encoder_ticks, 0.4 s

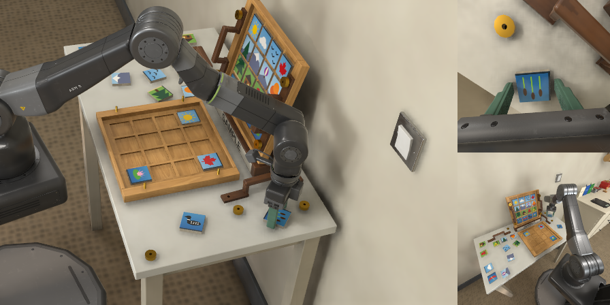R joints 35 66 49 0 66 -159, 577 -446 837, 0 0 -100, 83 56 0, 66. Torso joints 455. Base. Camera -175 -1270 2019, 43 60 -67, 85 -52 8
2449,2800,2600,2047,2794,235,66,455,0,0,2048

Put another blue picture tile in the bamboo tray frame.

2451,2798,2603,2050,2788,232,43,455,0,0,2048
